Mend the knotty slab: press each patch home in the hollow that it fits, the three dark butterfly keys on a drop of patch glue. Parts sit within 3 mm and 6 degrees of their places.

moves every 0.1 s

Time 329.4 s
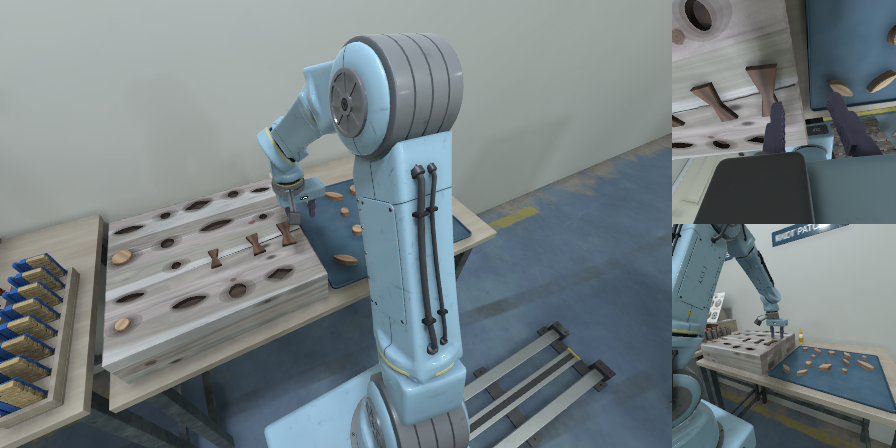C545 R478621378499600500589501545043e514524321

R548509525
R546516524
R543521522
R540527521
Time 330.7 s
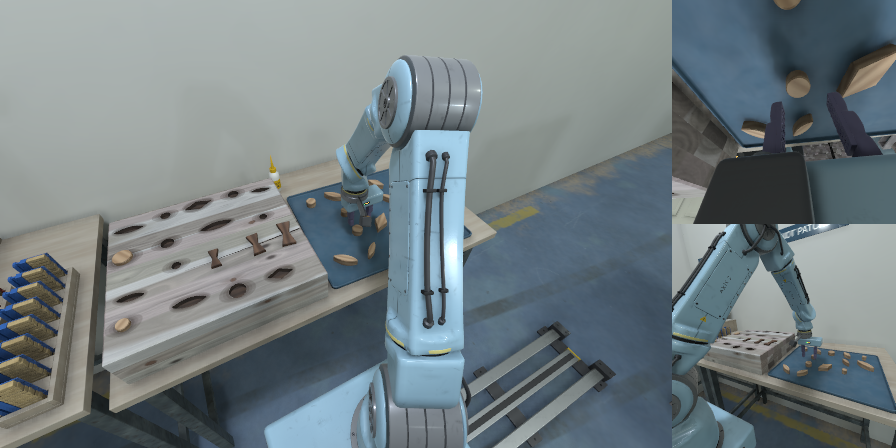C545 R512641396500600500589500546043e528534339

R500501500
R500507500
R500514500
R500517500
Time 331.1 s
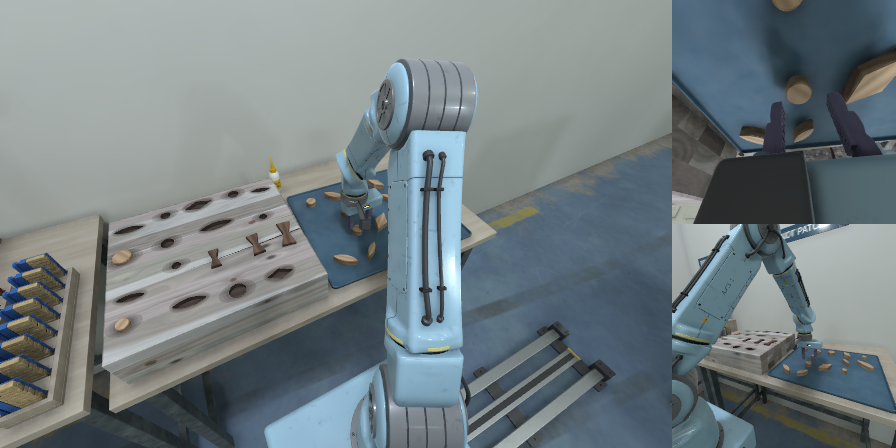C545 R512644396500600500589500546043e527535341

R500515500
R500511500
R500507500
R501503500
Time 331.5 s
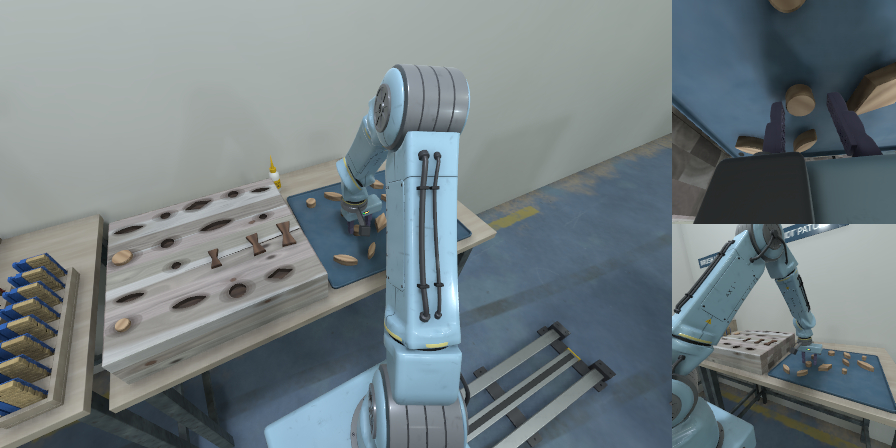C545 R512649396500600500589500546043e527537344

R502500501
hold
hold
R500500500500500500460
R500500500500500500460
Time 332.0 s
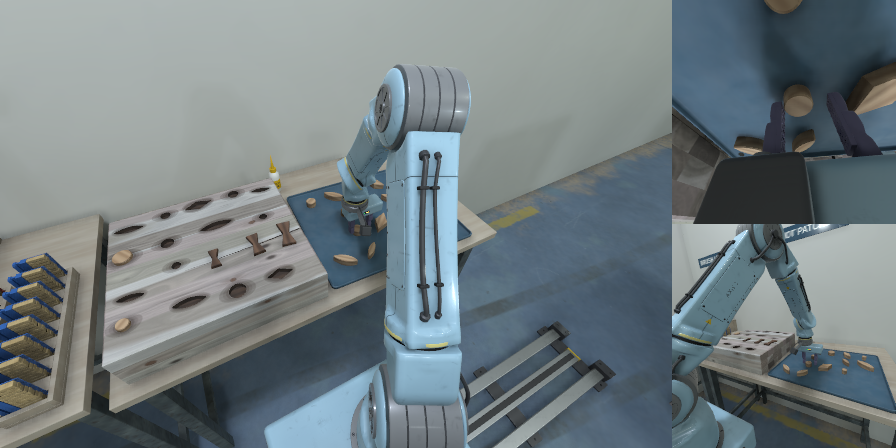C545 R513650396500600500589500546043e527537344

R500500500500500500460
R500500500500500500464
hold
hold
